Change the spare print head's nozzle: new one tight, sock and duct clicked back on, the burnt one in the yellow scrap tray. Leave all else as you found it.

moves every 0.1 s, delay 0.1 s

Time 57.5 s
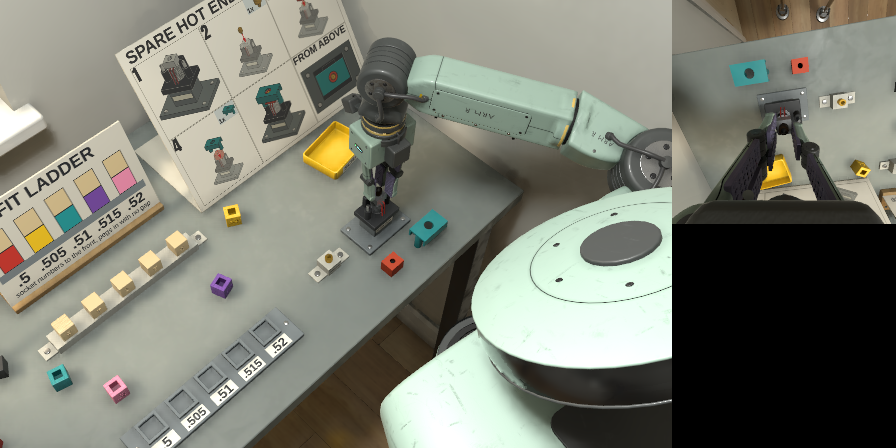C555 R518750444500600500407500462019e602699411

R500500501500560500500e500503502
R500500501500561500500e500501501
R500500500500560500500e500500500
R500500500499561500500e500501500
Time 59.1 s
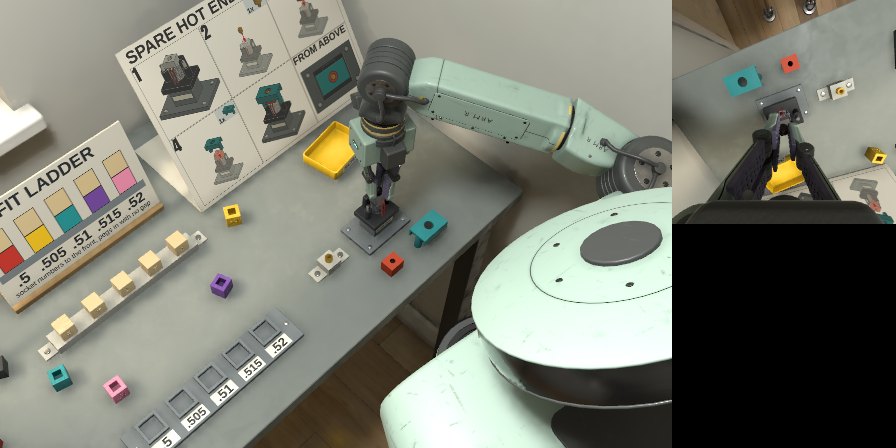C555 R519750444500600500421500439010e602708415

R501500500500439500500e500498499
R501500500500439500500e501499499
R501500500500439500500e501498498
R501500501500440500500e500503501
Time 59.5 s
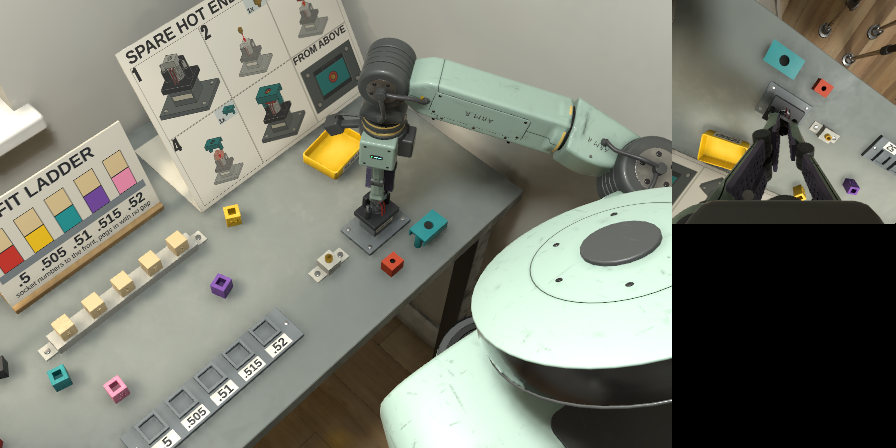C555 R519750444500600500498500400010e602708415

R501500501500439500500e500500500
R500500501501440500500e501496498
R500500501501440500500e500500500
R500500501500438500500e501501500
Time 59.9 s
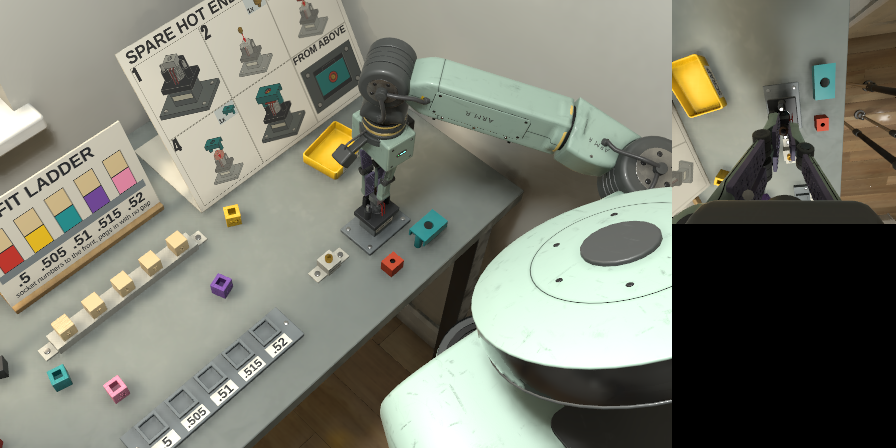C555 R519750444500600500577500436010e602708415

R500500501500439500500e500503501
R500500501501440500500e501499499
R500500501500439500500e501503501
R500499501500438500500e501498499
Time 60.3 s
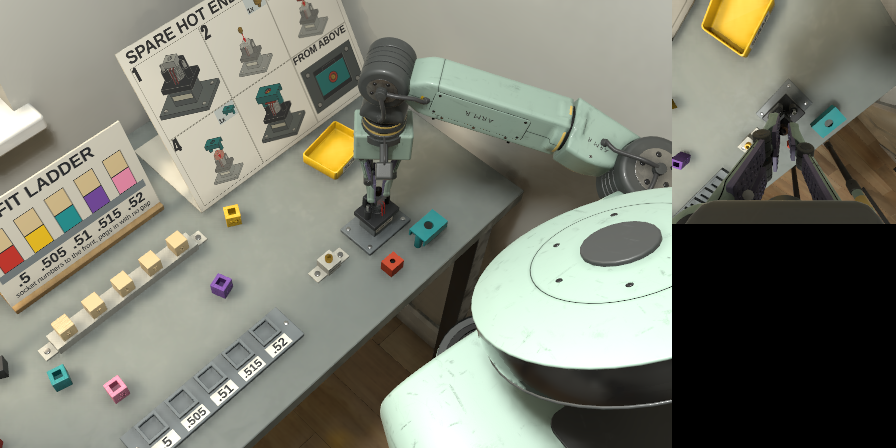C555 R519750444500600500598500520010e602708415

R500498501500438500500e500502501
R500497501500443500500
R500496501500465500500
R500496501500486501500
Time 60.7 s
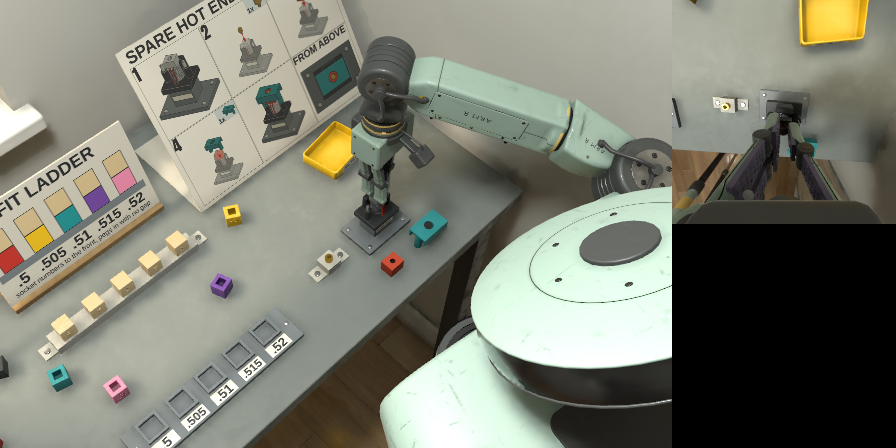C555 R519750445500600500557500582010e601711417

hold
hold
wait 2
R500500499
hold
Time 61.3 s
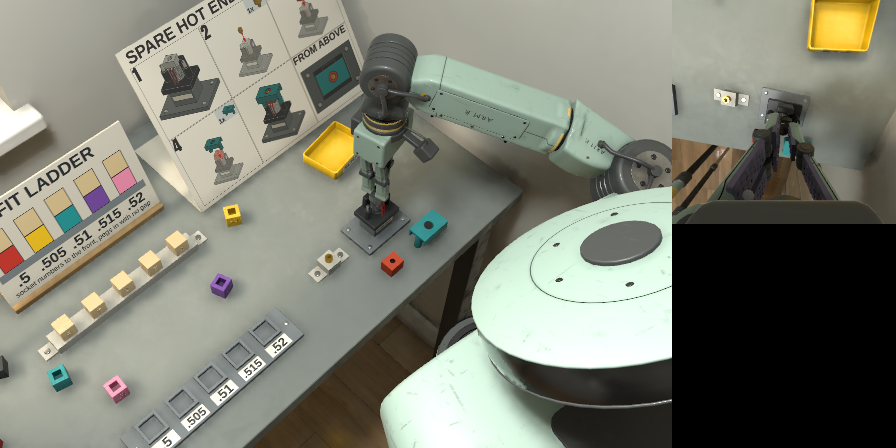C555 R519749445500600500556500583010e602712417

R500500499
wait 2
R500490501
R499482504500501500500
R494487519500504500500
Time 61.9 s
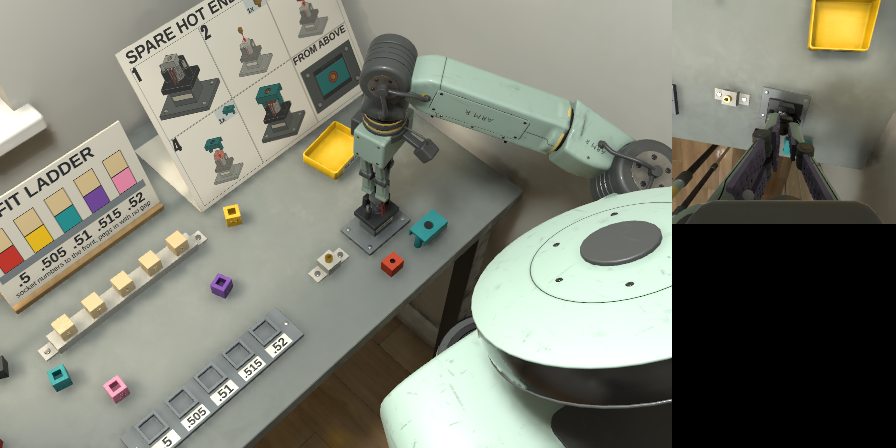C555 R519747445500600500556500583010e601710417

R489501536500508499500
R485513545500510499500
R482519545501510500500
R481521543502510501500
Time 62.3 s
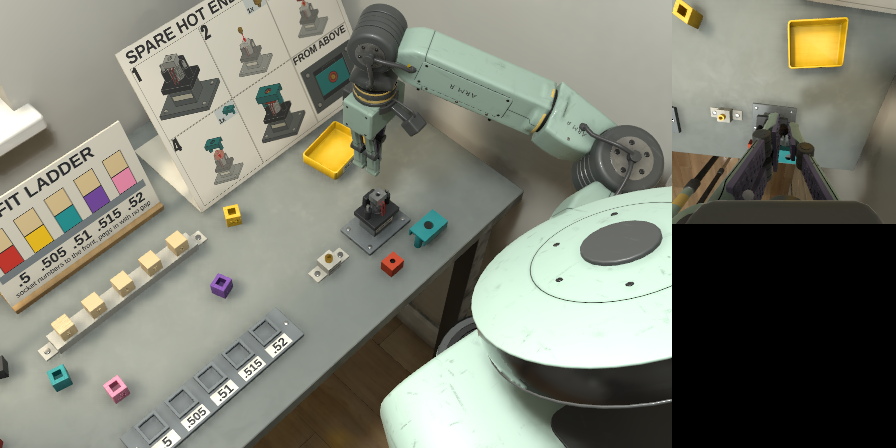C555 R514748460500600498565501576010e591710424

R480523543502510500500
R481522540501510500500
R483520536501509500500
R487516528502507500500
